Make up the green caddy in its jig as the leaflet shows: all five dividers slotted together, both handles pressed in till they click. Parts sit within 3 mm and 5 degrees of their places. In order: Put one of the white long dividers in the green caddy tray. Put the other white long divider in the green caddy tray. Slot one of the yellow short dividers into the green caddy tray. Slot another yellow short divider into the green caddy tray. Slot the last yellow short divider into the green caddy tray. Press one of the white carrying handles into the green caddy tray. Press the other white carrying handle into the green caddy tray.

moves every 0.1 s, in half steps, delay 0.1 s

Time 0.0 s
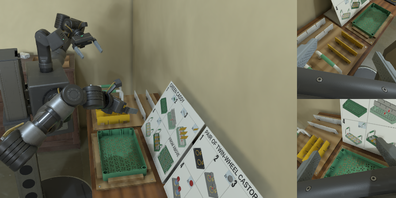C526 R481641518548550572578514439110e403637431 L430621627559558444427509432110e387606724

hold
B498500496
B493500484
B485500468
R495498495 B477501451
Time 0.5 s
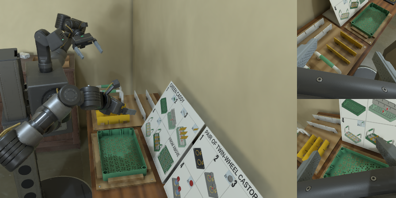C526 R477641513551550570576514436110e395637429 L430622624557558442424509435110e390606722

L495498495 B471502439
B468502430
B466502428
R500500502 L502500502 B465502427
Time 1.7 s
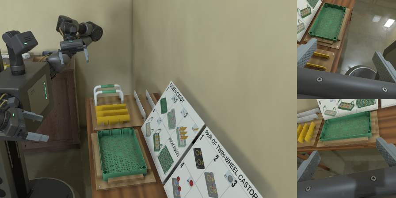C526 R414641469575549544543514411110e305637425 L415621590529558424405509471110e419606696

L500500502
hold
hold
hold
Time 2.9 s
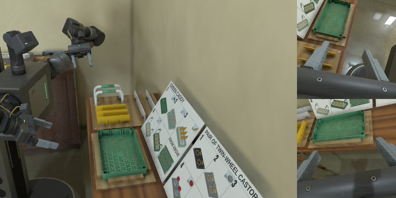C526 R425648463573555540541511410110e317634420 L427630594527561425404508472052e422617699

R588554448486506509500 L590566530507502506500
R588552448486506509500 L590566530507502506500
R588552448488506510500 L589566532507502504500
R588552448488506510500 L589566532507500504500e497542516
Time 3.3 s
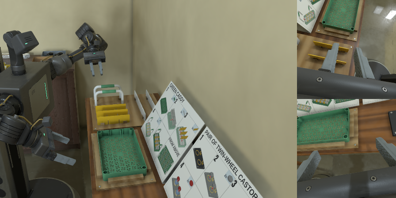C526 R442658453571563533538506408110e337636414 L444643600523565428404506474031e425630702

R586550448488508510500 L590568530507500504500e493530517
R579546453488506508500 L592566531507500504500
R560536465491504506500e596560499 L592566531507502506500
R542526476493504505500e560532504 L589564532507502506500
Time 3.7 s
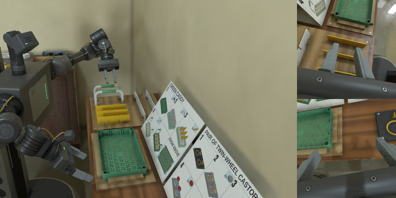C526 R457667444568568527535502406110e359649412 L461655606520569431403504476031e425636704

R521512486e530512502 L589566532507502504500
Re512506500 L589566532507500504500
R500498498498500500500 L590566530507500504500e520510480
R500498500 L590564528507500504500e521500478
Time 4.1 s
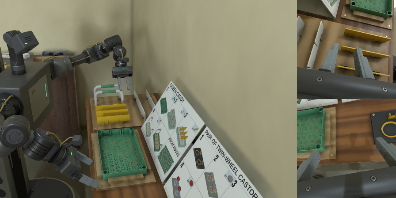C526 R459668443567570525534500406110e363651412 L478668612517573434403502477031e429640701

L586560528507502504500e524494474
L578554526505500503500e527500469
L563542521505500503500
L544530515
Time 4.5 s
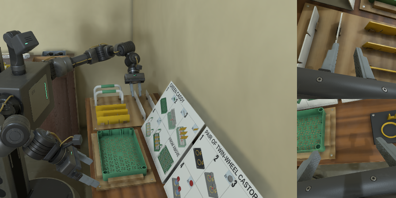C526 R459668443567570524534500406110e363651412 L493679617514576437402500478031e434640695

L523514507
hold
hold
hold
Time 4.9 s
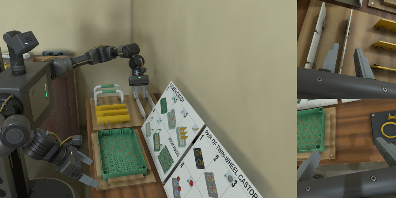C526 R459668443567570525534500406110e363651412 L496681618514577437402500478031e435640694

hold
hold
L500498500
hold
L500498500
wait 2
L500514500
L500532500
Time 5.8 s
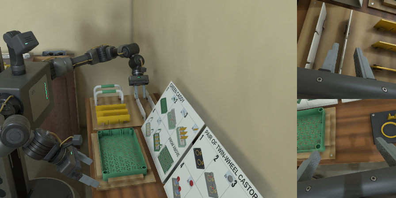C526 R459668443567570525534500406110e363651412 L496681618514576437402500478031e435640694

L500554500
L500562500
L500558500
L500548500500502500500
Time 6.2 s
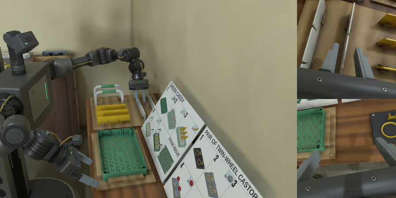C526 R459668443567570525534500406110e363651412 L496691617514577437402500478031e435646695

R500500500 L500528500
hold
hold
hold
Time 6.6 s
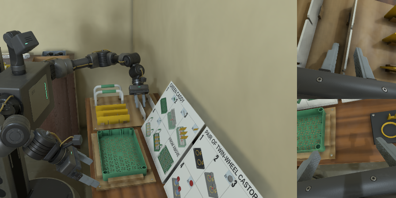C526 R459668443567570525534500406110e364651412 L496696617514577437402500479031e435648695

L500498500502500500469
hold
L500500500
hold
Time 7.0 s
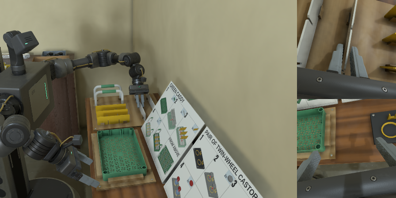C526 R459668443567570525534500406110e364651412 L496695617513577438402500479003e435648694

hold
hold
L500490500
L500474500
L498448498
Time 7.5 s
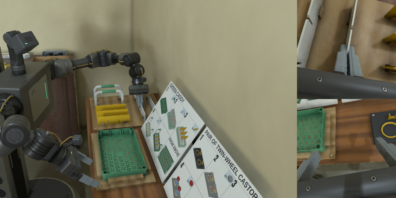C526 R460668443567570525534500406110e364651412 L496695618513577438402500479002e435647694

L497424493
L491420472
L486430440
L479458410500500500500
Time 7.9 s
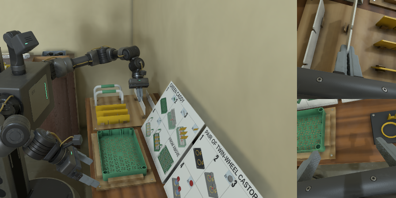C526 R459668443567570524534500406110e364651412 L495682615514577438402500479002e437640691

L475480389
L473496382
L473500380
L473500382
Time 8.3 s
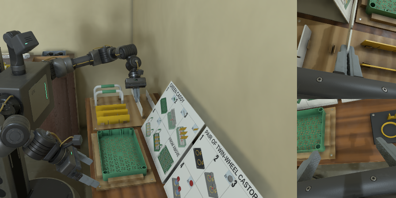C526 R459668443567570524534500406110e364651412 L490678591514577438402500479002e443639681

L471502382
L471502382
L471502382
L473500382
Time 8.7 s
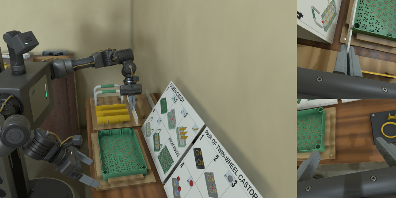C526 R459668443567570524534500406110e364651412 L485678572513577438402500479002e449639666

L473500382
L473500380
L473500382
L471500380
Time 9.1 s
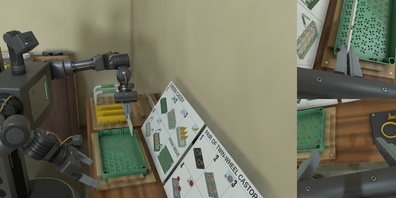C526 R459668443567570524534500406110e364651412 L480678546513577438402500479002e453638647

L473500382
L473502382
L473502382
L472502384
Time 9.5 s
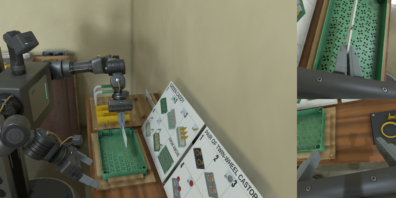C526 R459668443567570524534500406110e364651412 L474679524513577438402500479002e453636626

L473500391498498498500
L476500405
L482498429
L491498455
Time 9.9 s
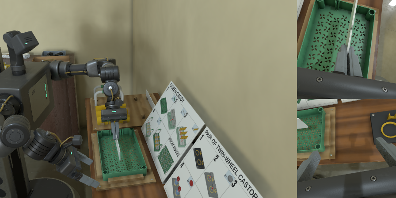C526 R459668443567570524534500406110e364651412 L470679507514577438402500478002e449634608

L496500481500500500500
hold
L500500502
hold
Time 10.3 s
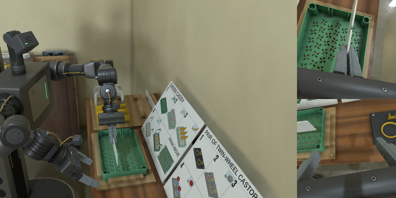C526 R459668443567570525534500406110e364651412 L469679503514577438402500478002e448634605

hold
hold
hold
L502500502
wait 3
L498514500
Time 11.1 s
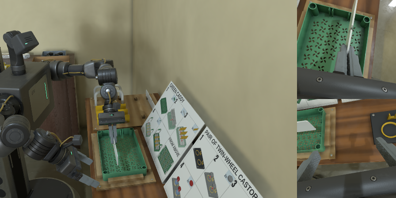C526 R459668443567570525534500406110e364651412 L470679503514577438402500478002e448634606

L500528498
L500540498
L500538498498500500500
L498536500
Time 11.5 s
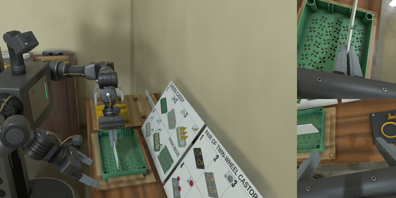C526 R460668443567570525534500406110e364651412 L470685502514577438402500478002e449638606

L500534502
L500532502
L500532500
L500528500
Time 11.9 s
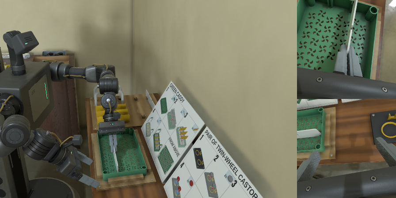C526 R459668443567570525534500406110e364651412 L470692503514576437402500478002e450643607

L500526500
L500518500
L500508500
hold
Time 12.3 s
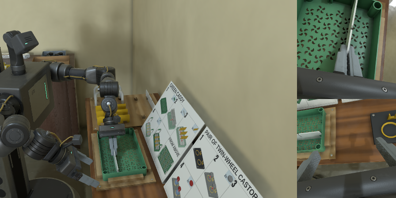C526 R459668443567570525534500406110e363651412 L470694503515577437402501478002e450644606

hold
L500506500500500500529
L500504500
hold
L500494500
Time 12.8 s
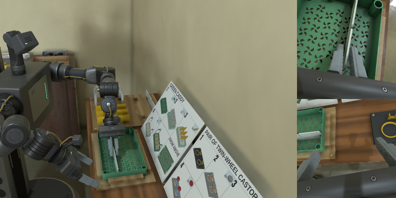C526 R460668443567570525534500406110e364651412 L470695503515577438402501478028e450645606

L500478502
L500460502
L500436502
L502420509
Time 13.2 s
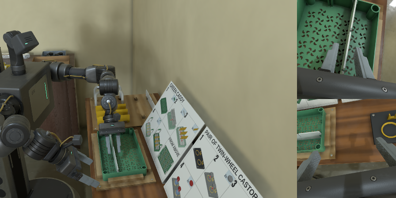C526 R460668443567570525534500406110e364651412 L470689503515577437402501478031e449641607

L511422535
L525444568
L536472597
L541492608
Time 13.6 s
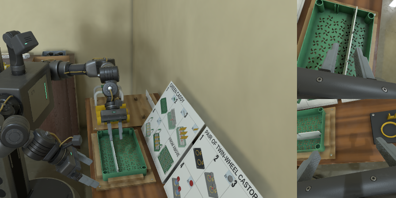C526 R459668443567570525534500406110e363651412 L473677513515577437403501478031e451634616

L543502613
L541504612
L542502615
L542504615
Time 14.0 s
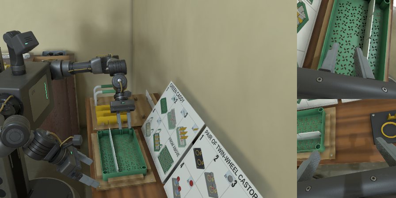C526 R459668443567570525534500406110e363651412 L481678534515576437402501478031e454636636

L543504613
L543504613498500502500
L543504613
L542504615
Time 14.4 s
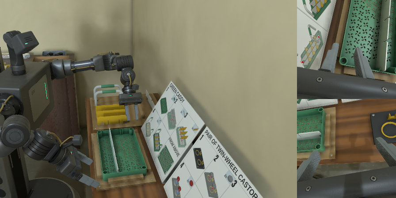C526 R459668443567570525534500406110e363651412 L490678556515576436403500478031e452638654

L543502613
L542502615
L542502615
L542504615
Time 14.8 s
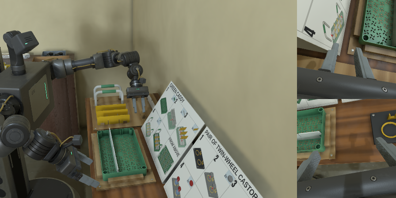C526 R459668443567570525534500406110e363651412 L499679580514576436402500478031e449639668

L543504613
L543504613
L543502613
L542504615500500500500
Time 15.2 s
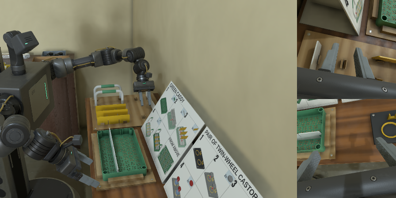C526 R459668443567570525534500406110e363651412 L506680599514576436402500478031e445638677

L541504608
L539504602
L529502579
L521500557
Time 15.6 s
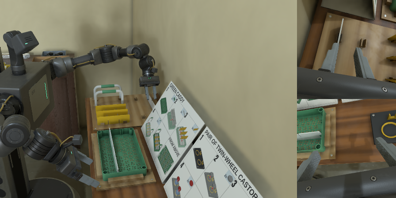C526 R460668443567570525534500406110e363651412 L513680618514575436402500478031e443635680

L512500531500500498500
hold
L500502500500500500500
hold
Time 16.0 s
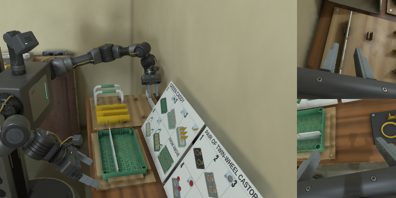C526 R459668443567570525534500406110e364651412 L514680622515575436402501478031e443634680

hold
L500516500
L500534500
L500554502
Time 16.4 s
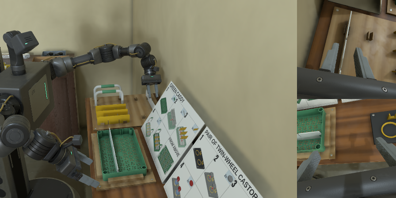C526 R459668443567570525534500406110e364651412 L514683621514575436402500478031e443636680

L502562500
L500560502
L500548500
L500528500
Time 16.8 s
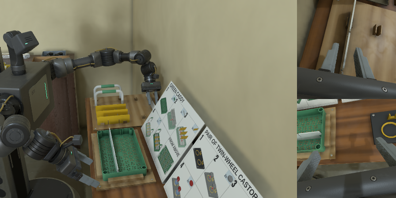C526 R460668443567570525534500406110e364651412 L514694622514575436402500478031e443642681

hold
L500502500
hold
hold
L500498500500500500469
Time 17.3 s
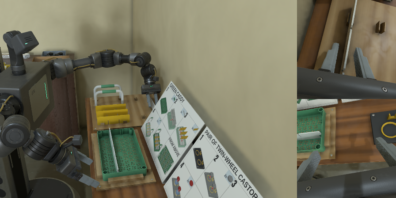C526 R459668443567570525534500406110e364651412 L514696622515575436402500478031e443643682

hold
hold
hold
hold
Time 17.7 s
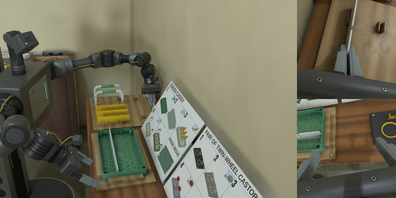C526 R459668443567570525534500406110e364651412 L514695621515575436402500478002e443643681

hold
L500492500
L500476500
L496450499
L491424496
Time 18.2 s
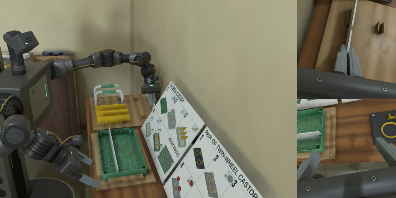C526 R460668443567570525534500406110e364651412 L515693622515575436402500478002e443641681

L472418488
L442432472
L415456456500502502500
L403476446
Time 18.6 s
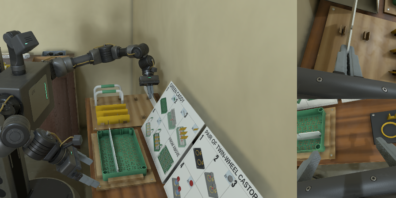C526 R459668443567570525534500406110e364651412 L505678617515576436402500478002e439636687

L408488430
L426494412
L448496394
L470502384
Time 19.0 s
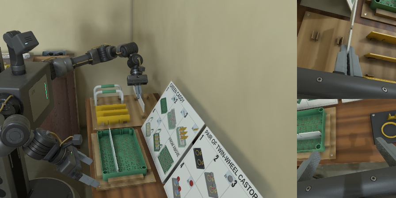C526 R459668443567570525534500406110e364651412 L492677604514576436402500478002e439639688

L485504381
L492502380
L492502380
L492502380
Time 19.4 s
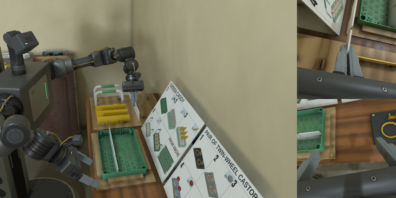C526 R460668443567570524534500406110e364651412 L489677582513576436402499479002e447639673

L492504380
L494502380
L492502378
L492502378
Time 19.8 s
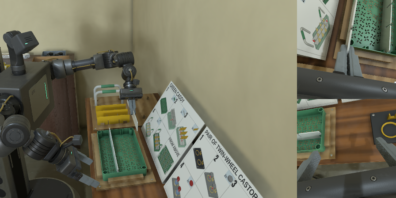C526 R460668443567570524534500406110e364651412 L487678559513576436402499479002e452638655

L492502380
L492502380
L493502382
L494502380
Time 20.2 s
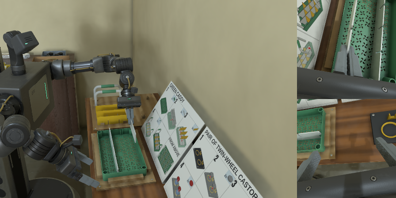C526 R459668443567570524534500406110e364651412 L486678536513576436402499479002e454637633

L493502382
L492502386
L493502403
L495500425
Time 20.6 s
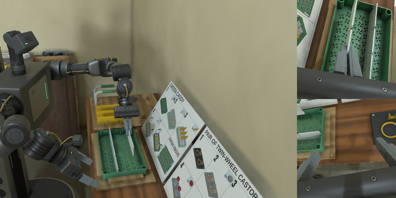C526 R459668443567570524534500406110e364651412 L484679514513576436402499479002e450635612

L499500457
L500500482
hold
hold
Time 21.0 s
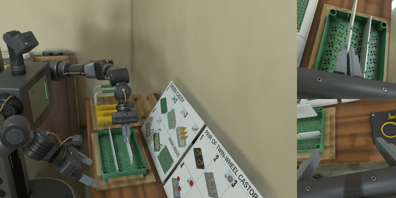C526 R459668443567570525534500406110e364651412 L484679506514575436402500479002e448634606

hold
L500512500500498500500
L502526500
L502538500
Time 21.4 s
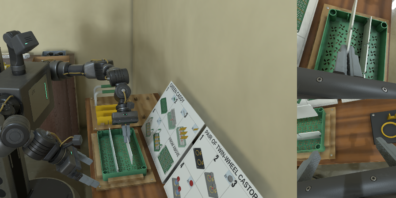C526 R459668443567570525534500406110e364651412 L484681506514575436402500478002e449636606

L502538500
L500536502
L498534502
L500532502
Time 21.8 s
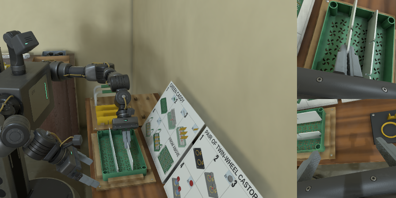C526 R459668443567570525534500406110e364651412 L484688506514575436402500478002e449640607

L500532500
L500528500
L500524500
L500518500
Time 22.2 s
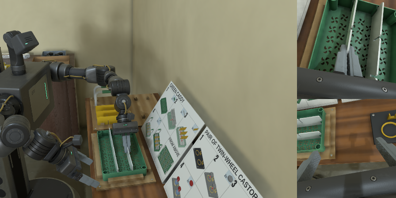C526 R459668443567570525534500406110e364651412 L484694506514575436402500478002e450644607

L500508502
hold
hold
L500504500500500500529
L500502500
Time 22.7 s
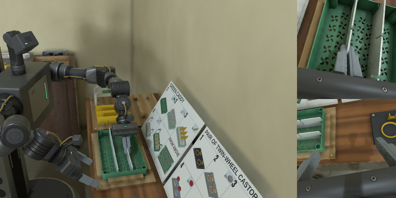C526 R459668443567570525534500406110e363651412 L484695506514575436402500478006e450644607

hold
L500494500
L500482502
L500464502
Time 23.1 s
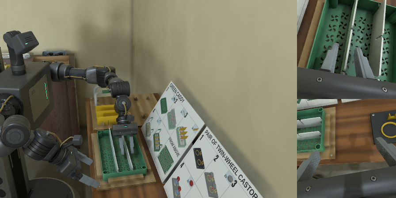C526 R460668443567570525534500406110e364651412 L484694506514575436402500478031e450644607

L500440502
L499420506
L494412527
L492420558
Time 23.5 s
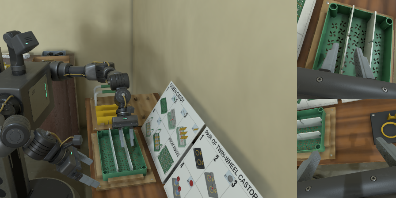C526 R459668442567570525534500406110e364651412 L483681507515575436402500478031e449635608

L488440587498500500500
L487458605
L485468615498500500500
L485468617
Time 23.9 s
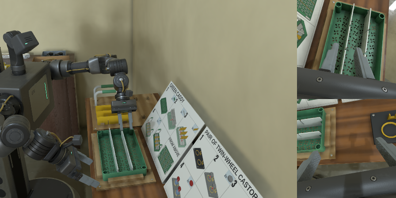C526 R460668443567570525534500406110e363651412 L481671525515574435403500477031e453632628

L483468617498502500500
L483468615
L483470617498500502500
L485470617
